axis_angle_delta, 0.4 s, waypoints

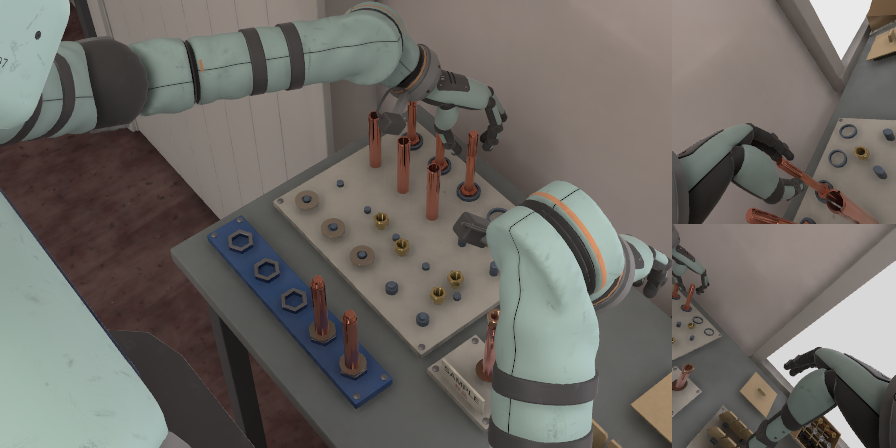R 449 -130 269, 0 0 -100, 100 0 0, 81, tips 13 -10 103, 18 89 104, 3 90 105. L 614 200 90, 8 -11 -99, -90 43 -12, 24, tips 13 -21 104, 20 -57 105, 5 -58 106. Base. Camera 2 -404 998, 35 52 -78, 80 -61 -4

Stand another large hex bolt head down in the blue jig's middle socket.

right position: 0.0 0.0 0.0; rotation: -0.12 -0.99 0.02 0.1; thumb: 0.0 0.0 0.0
left position: 0.0 0.0 0.0; gripper: 1.1; thumb: 0.0 -0.6 0.0; index: 0.0 0.9 0.0; middle: 0.0 0.9 -0.1
